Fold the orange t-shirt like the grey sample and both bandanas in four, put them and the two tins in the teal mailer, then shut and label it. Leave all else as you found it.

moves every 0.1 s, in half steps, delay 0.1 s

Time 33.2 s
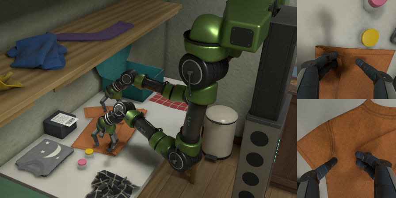C529 R455750660487599504598514484044t500469645i512530647m488530647e559700623 L454751585486599503405486527044t500531646i512470647m488470647e539708518

R469452508 L471450509
R471450507 L473448508
R481462506 L481460506
R491478504 L490478502
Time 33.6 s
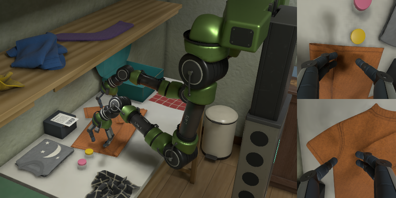C529 R449744662487599504598514484044t500469645i512530647m488530647e554697625 L449744587486599504405486527044t500531646i512470647m488470647e535708521

hold
hold
hold
hold
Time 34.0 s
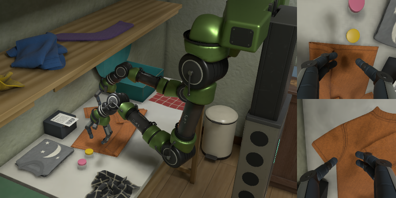C529 R448742662487599504598514484044t500469645i512530647m488530647e553697626 L447742587486599504405486527044t500531646i512470647m488470647e534707522

L502498499
Re496504501 Le497506503
R501496497e496512501 L502496499e495512504
Re494520502 Le494522507
Re493526503 Le492528507
Re493532503 Le490534508
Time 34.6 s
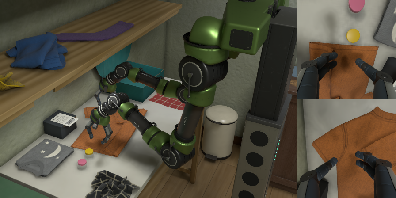C529 R447742662487599504598514484044t500469645i512530647m488530647e552698626 L447742587486599504405486527044t500531646i512470647m488470647e533709523

Re491538504 Le489540511
Re489542504 Le487546511
Re487544505 Le484548515
Re487546505 Le483548516
